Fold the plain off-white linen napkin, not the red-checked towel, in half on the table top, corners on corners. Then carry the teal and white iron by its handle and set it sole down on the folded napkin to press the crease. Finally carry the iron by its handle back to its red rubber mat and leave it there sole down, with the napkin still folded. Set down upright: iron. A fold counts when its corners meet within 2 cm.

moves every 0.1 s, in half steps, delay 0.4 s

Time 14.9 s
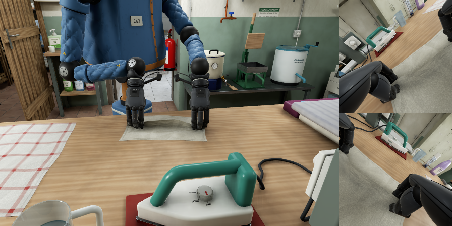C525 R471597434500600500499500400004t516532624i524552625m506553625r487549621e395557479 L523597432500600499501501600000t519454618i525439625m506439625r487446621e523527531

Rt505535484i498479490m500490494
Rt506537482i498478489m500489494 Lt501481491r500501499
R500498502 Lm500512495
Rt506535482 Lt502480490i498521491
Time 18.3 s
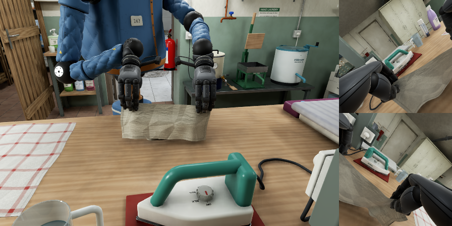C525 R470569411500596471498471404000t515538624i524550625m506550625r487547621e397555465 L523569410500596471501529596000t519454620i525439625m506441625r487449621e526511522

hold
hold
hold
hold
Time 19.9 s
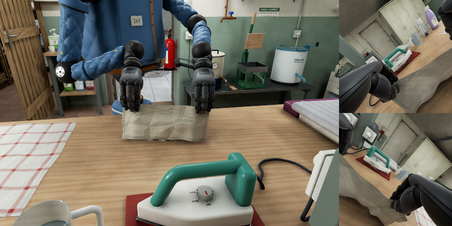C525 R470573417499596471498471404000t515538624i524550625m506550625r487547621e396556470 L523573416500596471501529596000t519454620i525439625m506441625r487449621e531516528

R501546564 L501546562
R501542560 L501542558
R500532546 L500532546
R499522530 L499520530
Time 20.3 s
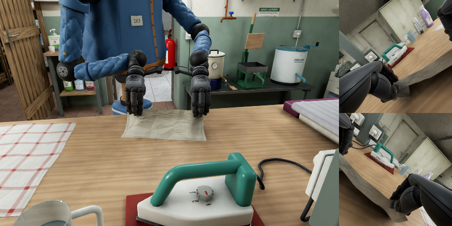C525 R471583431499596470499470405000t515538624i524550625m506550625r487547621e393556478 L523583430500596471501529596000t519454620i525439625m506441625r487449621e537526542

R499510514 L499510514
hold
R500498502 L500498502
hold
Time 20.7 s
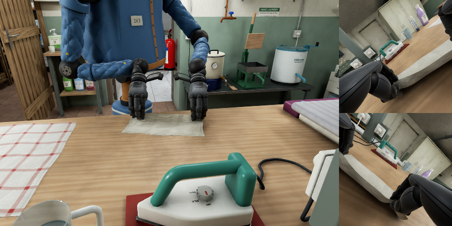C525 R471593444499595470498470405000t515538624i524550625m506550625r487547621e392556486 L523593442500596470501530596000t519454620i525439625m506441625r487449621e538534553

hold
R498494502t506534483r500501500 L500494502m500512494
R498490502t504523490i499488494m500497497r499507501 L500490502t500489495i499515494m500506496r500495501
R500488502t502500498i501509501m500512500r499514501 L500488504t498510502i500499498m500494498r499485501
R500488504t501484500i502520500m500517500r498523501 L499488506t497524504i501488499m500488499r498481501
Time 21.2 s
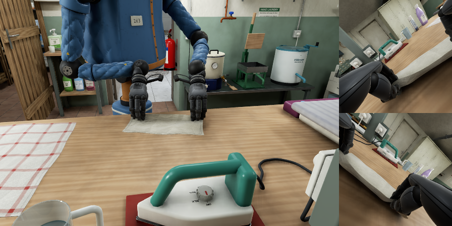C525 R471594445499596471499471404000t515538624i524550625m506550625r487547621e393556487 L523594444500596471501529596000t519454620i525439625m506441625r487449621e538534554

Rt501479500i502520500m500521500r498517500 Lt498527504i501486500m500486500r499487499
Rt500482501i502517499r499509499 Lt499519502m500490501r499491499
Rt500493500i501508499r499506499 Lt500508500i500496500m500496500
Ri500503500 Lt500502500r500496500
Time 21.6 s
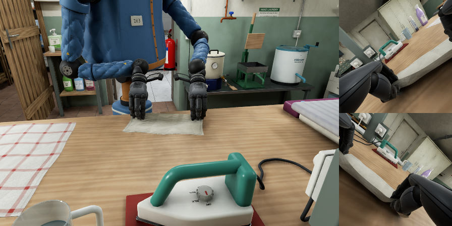C525 R471593445499596471498471404000t515539623i524552625m506553624r487554621e392556487 L523593444500596471501529596000t519455620i525439625m506439625r487443622e538534555

hold
hold
Ri500499500
hold
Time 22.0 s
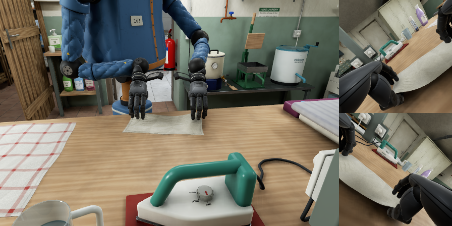C525 R471592446499596471498471404037t517519623i526574624m506574624r485571621e393556487 L523592444500596471501529596038t517480623i526426625m506426625r485428621e539534555

hold
L498498500
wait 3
R500482504t500494500i501506500m500506500r499506500 L498492504t500505500i501494500m500494500r500494500
R499466506t500490500i501510500m500510500r499510500 L498484504t500509500i501490500m500490500r499490500
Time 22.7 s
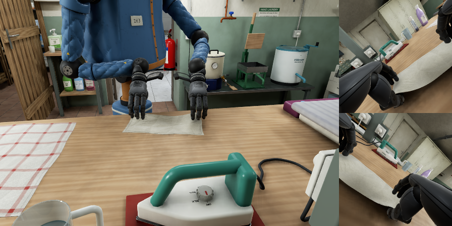C525 R471592446499596471498471404038t517519623i526574625m506574624r485574621e393556487 L523592444500596471501529596038t517481624i526426625m506426624r485426621e538534555

R499446508r499508500e504502496 L499478506
R500432504500498500500m500504500 L499474506
R510426479 L499468506r500499500
R520430454500496500500 L499462506
R528438434498494500500 L503456506e522482506
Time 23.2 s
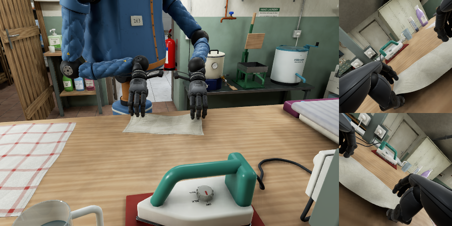C525 R471589446499596471499471404048t517515623i526579625m506579624r484580621e393556488 L523591444500596471501529596047t517485624i526421625m506421625r485421621e539534555

R530446424498494500500 L505454508500498500500e524480506
R531448422498494500500 L511456513500496500500
R531446422498494500500e548498436 L519456516498496500500
R531446422498494500500e548492434 L527458516498494500500
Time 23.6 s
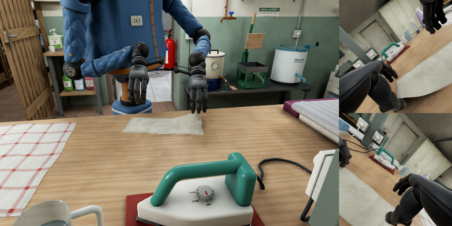C525 R473574441500596471500471404057t516510623i527583625m506584624r484583621e398557484 L523585445500596471501529596057t517490624i527417625m506416624r484416621e542532557

R531448420498494500500e547490438 L535460517498492500500
R531448420498494498500e547486440 L537460519498492500500
R531448420498494498500e545482440 L535462519500492500500
R533452420498494500500e543476441 L535462519498492500500
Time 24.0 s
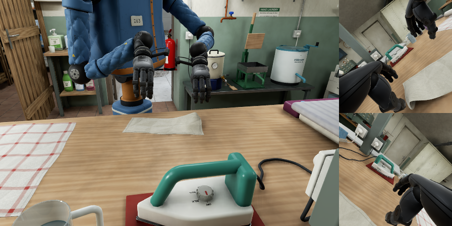C525 R481563424501595470505470405057t516510623i527583625m506584624r484583621e408558472 L526575448501595470499530595057t517490623i527417625m506416624r484416621e546529560

R533458418498494500500e541474443 L537464519498492500500
R533464414496492498500 L537462519498492500500
R533470413496492498500 L537462519498490500500
R534478411498494500500 L535462519498490500500
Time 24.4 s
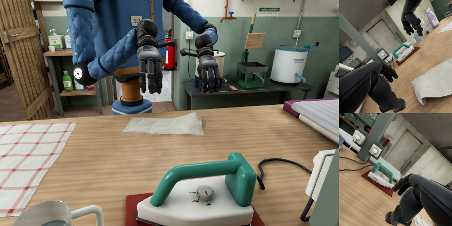C525 R488552406503595469509469405057t516510623i527583625m506584624r484583621e419555458 L534567451503595469493531595057t517490623i527417625m506416624r484416621e551525565

R536484411498494500500 L535464519498492500500
R536492411498494498500 L533464517498492500500
R536496411498494498500 L531466517500492500500
R536498411496494498500 L527470516500494500500
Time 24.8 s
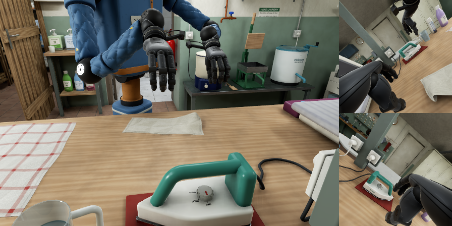C525 R496544387505595468514468406057t516510623i527583625m506584624r484583621e427549447 L542559455505595468487533594057t517490623i527417625m506416624r484416621e554522570

R536500411496494500500 L523474514498496500500
R531502420498494500500 L519478512498496500500
R526500434 L515480509500496500500
R518500453498498498500 L511486507500496500500
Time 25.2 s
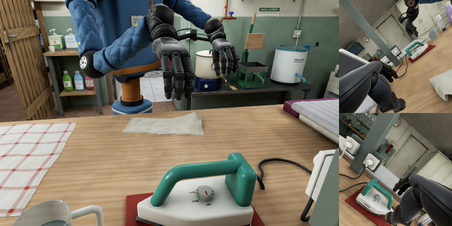C525 R505543366506595468518468407057t516510623i527583625m506584624r484583621e435541437 L550552459507594467481533592057t517490623i527417625m506416624r484416621e557519574

R512500471496498500500 L507490507
R505500488
hold
hold
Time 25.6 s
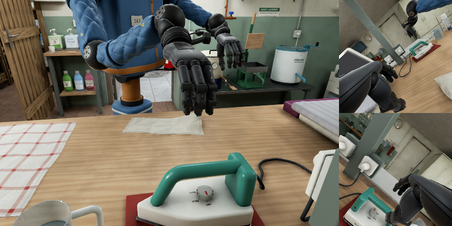C525 R512543348507594468522467408057t516510623i527583625m506584624r484583621e442531430 L554547461508594467478534591057t517490623i527417625m506416624r484416621e559517576

R502510498
R505524490500500498500
R507540483 L500498502
R510554479
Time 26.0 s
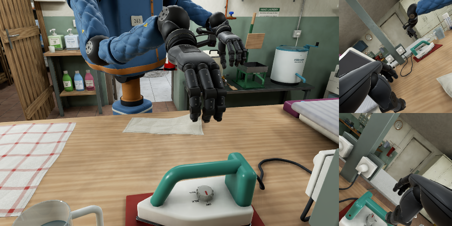C525 R514543344508594467522466409057t516510623i527583625m506584624r484583621e444528428 L555546461508594467477534591057t517490623i527417625m506416624r484416621e559516577

R512564477
R510564477
R508558479
R505550482
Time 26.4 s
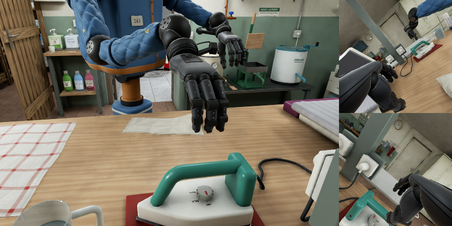C525 R515549341508594467522466409057t516510623i527583625m506584624r484583621e445528429 L555546461508594467477534591057t517490623i527417625m506416624r484416621e559516577

R503538488
R501524494
R498508500
hold
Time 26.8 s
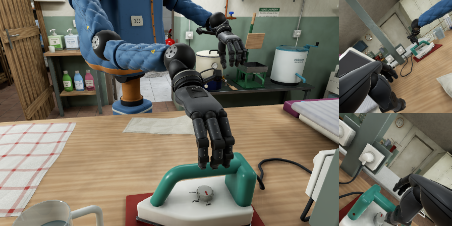C525 R518563336508594467522466409057t516510623i527583625m506584624r484583621e451524428 L556546461508594467477534591057t517490623i527417625m506416624r484416621e559516577

R496496504
hold
hold
hold
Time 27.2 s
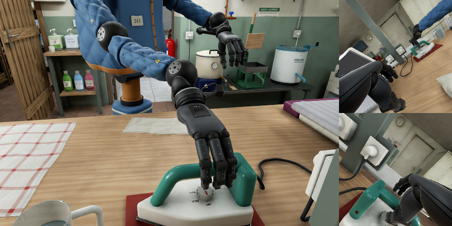C525 R519570333509594467522466409057t516510623i527583625m506584624r484583621e455518427 L556546461508594467477534591057t517490623i527417625m506416624r484416621e559516577

hold
R496492506
R494492505
hold
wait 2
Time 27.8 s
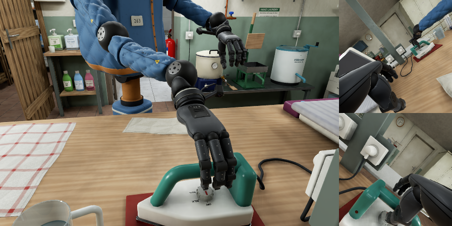C525 R519570333509594467522466409057t516510623i527583625m506584624r484583621e455518427 L556546461508594467477534591057t517490623i527417625m506416624r484416621e559516577

Rt500507500i500495500m500495500r500495500
hold
Ri500495500m500495500r500495500
Rt500504500i500495500m500495500r500495500
Rt500504500i500495500m500495500r500495500
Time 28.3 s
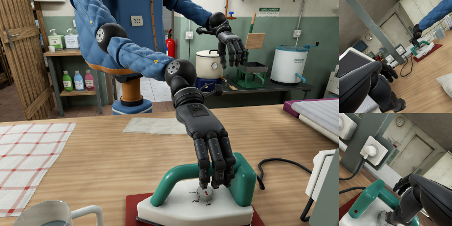C525 R518570333509594467522466409057t516510623i527583625m506584624r484583621e454519427 L556546461508594467477534591057t517490623i527417625m506416624r484416621e559516577

Ri500495500m500495500r500495500
Rt500503500i500495500m500496500r500495500
Rt500498500i500495500m500496500r500496500
Rt500498500i500495500m500496500r500496500
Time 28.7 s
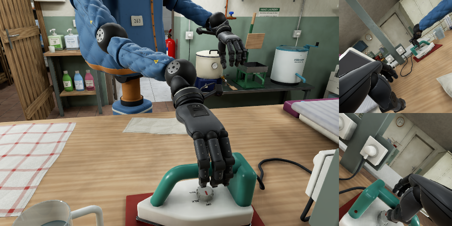C525 R518570333509594467522466409045t517516623i526578625m506578624r485578621e454519427 L556546461508594467477534591057t517490623i527417625m506416624r484416621e559516577

Ri499495500m500496500r500496500
Ri499495500m500496500r500496500
Ri499495500m500496500r500496500
Ri499494500m500496500r500496500
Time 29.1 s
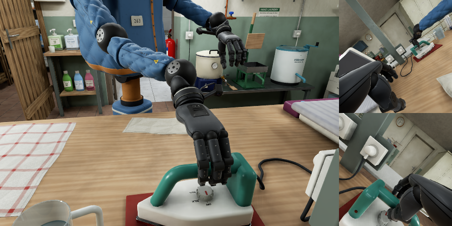C525 R518570333509594467522466409037t517518623i526572625m506572624r485572621e454519427 L555546461508594467477534591057t517490623i527417625m506416624r484416621e559516577

Ri499494500m500496500r500496500
Ri499494500m500496500r500496500
Ri499494499m500496500r500496500
Ri499494499m500496500r500496500
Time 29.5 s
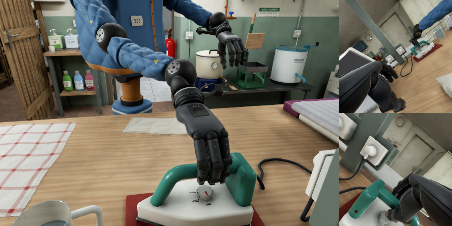C525 R519570333509594467522466409032t516517623i525565625m506567624r486566621e454519427 L556546461508594467477534591057t517490623i527417625m506416624r484416621e559516577

Ri500499500m500495500r500496500
Rm500495500r500496500
Rm500495500r500496500
Rm500495500r500495500
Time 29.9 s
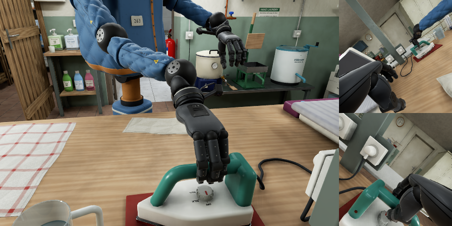C525 R519570333509594467522466409026t516517623i524558625m506562624r486561621e454519427 L556546461508594467477534591057t517490623i527417625m506416624r484416621e559516577

Rt500505500i500498499m500500499r501494500
Rt501514499i499493498m500498499r500499499
Rt502525495i499487495m500495497r500496498
Rt503535489i498480491m500490495r500494497
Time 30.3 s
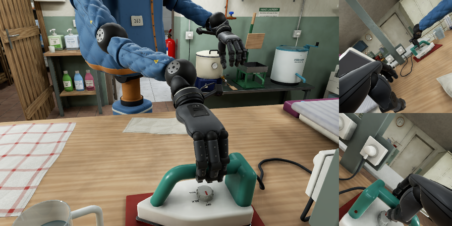C525 R519570333509594467522466409024t516517623i524557625m506557624r487557621e454519427 L556546461508594467477534591057t517490623i527417625m506416624r484416621e559516577

Rt504534488i498479490r500494498
Rt504535488i498477490m500487495
hold
Rr501494497
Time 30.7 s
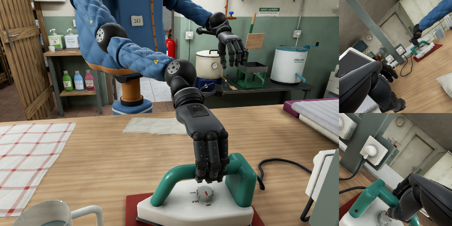C525 R518570333508594467522466409019t517521624i524557625m506556625r487555621e454519427 L556546461508594467477534591057t517490623i527417625m506416624r484416621e559516577

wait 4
R499492506
hold
hold
R499478506
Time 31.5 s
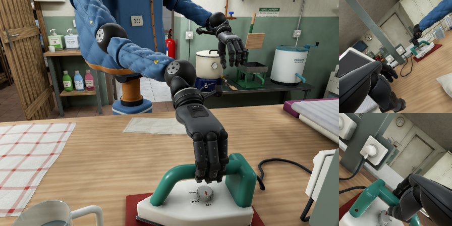C525 R518570333509594467522466409016t517522623i524556625m506554625r487554621e454519427 L555546461508594467477534591057t517490623i527417625m506416624r484416621e559516577

R499462508
R499438510
R496422518t503537487r500496498
R494428548e473530508
R491446578500502500500e466548521
R490466595500504500500e469554534
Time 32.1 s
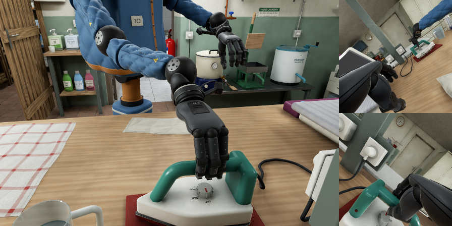C525 R519567334508594467522466409017t517521624i524556625m506554625r487554621e453521428 L556546461508594467477534591057t517490623i527417625m506416624r484416621e559516577

R491480604500504500500e475554540
R491486606500504500500e480548544
R491488608500506500500e484542547
R491486608
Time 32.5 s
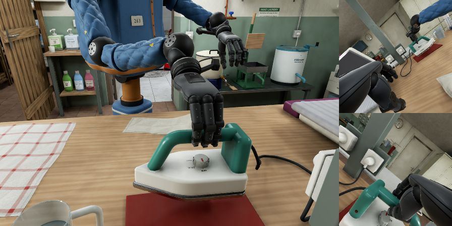C525 R517556345508594467521466409016t516521624i524556625m506554625r487555621e446529430 L555546461508594467477534591057t517490623i527417625m506416624r484416621e559516577

R491488608500504500500
R489488607500506500500
R491488608e486520529
R491490608502504500500e484516521
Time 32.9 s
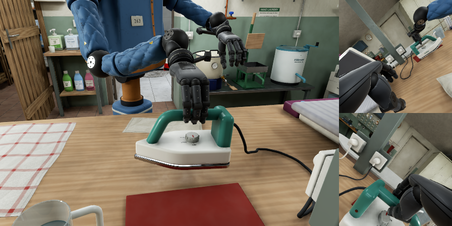C525 R514556368507594466518465408017t516521624i524556625m506554625r487554621e439541440 L556546461508594467477534591057t517490623i527417625m506416624r484416621e559516577

R489490605502504500500e490514521
R491490608500504500500e492510519
R491488608500504500500m500489493r500497499e500510528
R489488607500506500500e507514541
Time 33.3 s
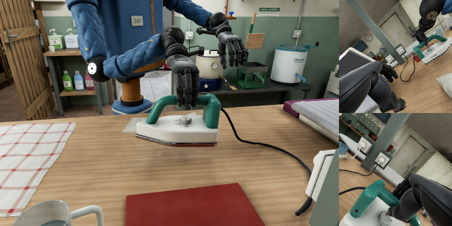C525 R512556391506594466515465407017t516521624i524556625m506554625r487554620e435549450 L556546461508594467477534591057t517490623i527417625m506416624r484416621e559516577

R489490609e512516551
R491490608502504502500e513516563
R491494604502504502500e513514565 L498496502
R490508590502504500500e502512552
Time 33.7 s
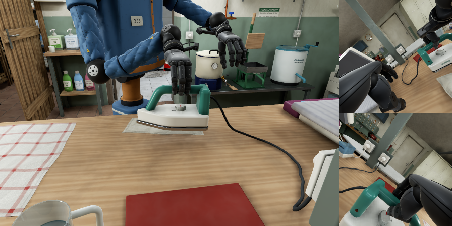C525 R509556413505594466512465407017t516522624i524556625m506554625r487554621e432552456 L556546461508594467477534591057t517490623i527417625m506416624r484416621e559516577

R492528570e491510539
R494540542e484508527
R496544518e483506515
R498536506e488504505
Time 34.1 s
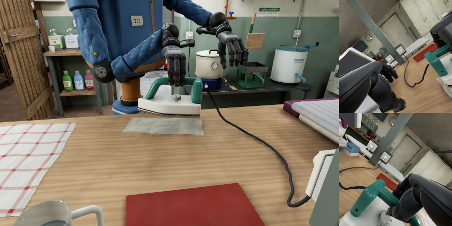C525 R507556436503594466509465407017t517522624i524556625m506554625r487554621e433555469 L556546461508594467477534591057t517490623i527417625m506416624r484416621e559516577

R500524502500500500500e492502501
R500516502e496500502
R498512504e496500500
R498504504
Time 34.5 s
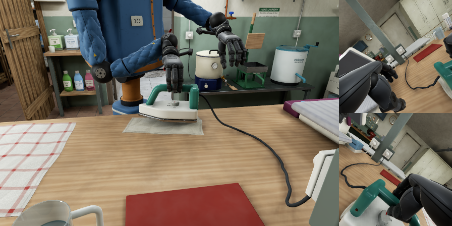C525 R506567443503594466508466406017t517522624i524556625m506554625r487554621e429557475 L556546461508594467477534591057t517490623i527417625m506416624r484416621e559516577

hold
hold
hold
hold
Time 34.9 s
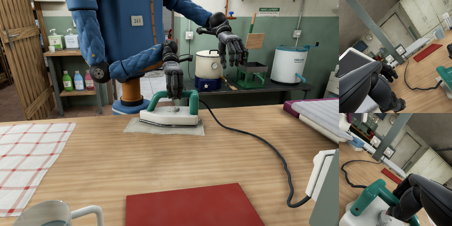C525 R506572443503594465507465407016t517522624i524556625m506554625r487554621e427558476 L556546461508594467477534591057t517490623i527417625m506416624r484416621e559516577

R498494502
R498496502
R498498502
R498500502
R498502502i498477489
hold
hold
R498492502500500500500
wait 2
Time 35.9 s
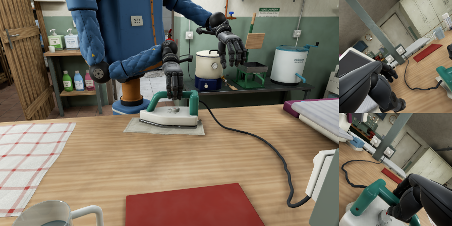C525 R506572443503594466507465406016t517523623i524556625m506554624r487554621e427558476 L556546462508594467477534591057t517490623i527417625m506416624r484416621e559516577

hold
hold
R498492502
hold
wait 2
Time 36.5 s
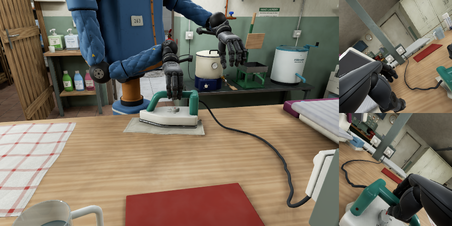C525 R506572443503594466507465406016t517522623i524556625m506554624r487554621e427558476 L556546461508594467477534591057t517490623i527417625m506416624r484416621e559516577

hold
Rt502536487i498476488m500489494r500498500
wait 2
R498498502t501531490i498479491m500490495r500497499
Rt500513497i499491497m500496498r500499500
Rt500499500i500501500m500501500r500501500
Rt500499500r500501500
Rt500499500i500501500m500502500r500502500
Rt500499500i500502500m500502500r500503500
Rt500497499i500504499m500505499r500505500
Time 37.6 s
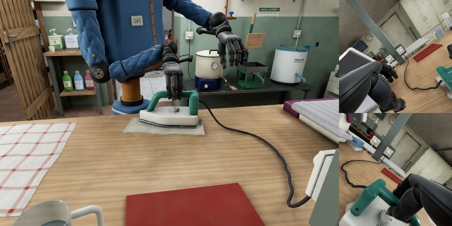C525 R506572443503594465507465407017t517521623i524556626m506555625r487555622e427558476 L556546462508594467477534591057t517490623i527417625m506416624r484416621e559516577

Rt500493499i501513498m500513499r499513499
Rt500491500i502522498m500516500r498517499
Rt500495500i502517499m500515500r499513500
Rt500500501i501507500r499509500
Rt500503501i500499501m500504500
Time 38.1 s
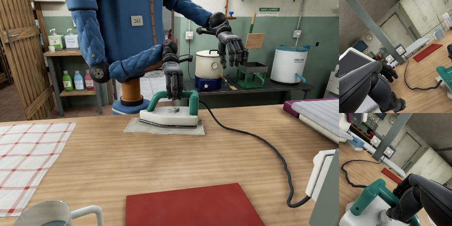C525 R506572443503594466507465406024t517519623i525560626m506558625r486558622e427558476 L556546462508594467477534591057t517490623i527417625m506416624r484416621e559516577

Rt500504500
hold
Rt500502500i500499500
hold
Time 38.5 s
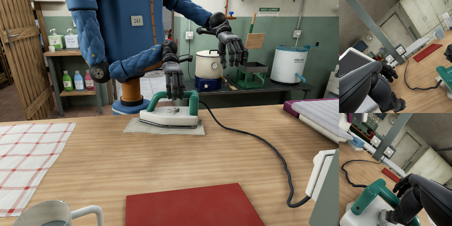C525 R506572443503594466507465406049t517512623i527579624m506576624r485575621e427558476 L556546462508594467477534591057t517490623i527417625m506416624r484416621e559516577

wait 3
R498500498
R498500496
hold
R498498500
hold
